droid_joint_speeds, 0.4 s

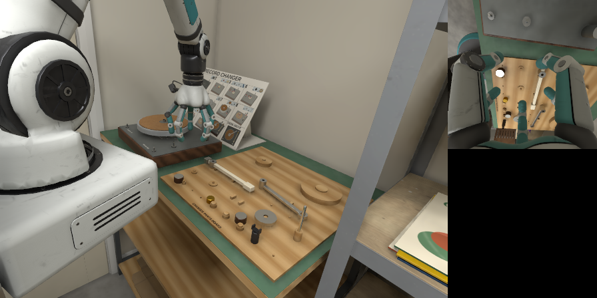R joints -12 24 114 0 42 80, 532 101 142, 0 0 -100, 38 -93 0, 97, tips 0 -63 147, 48 -16 147, 31 43 147, -31 43 147, -51 -17 147. Torso joints 755. Base. Camera -91 -349 436, 81 43 -41, 50 -86 8

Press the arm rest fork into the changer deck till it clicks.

[0.31, -0.23, 0.36, 0.02, -0.13, -0.30, 0.60, 0.000, 0.032, 0.000, -0.035, 0.013, 0.000, -0.020, -0.029, 0.000, 0.020, -0.030, 0.000, 0.032, 0.013, 0.000, 0.000, 0.000, 0.000, 0.000]
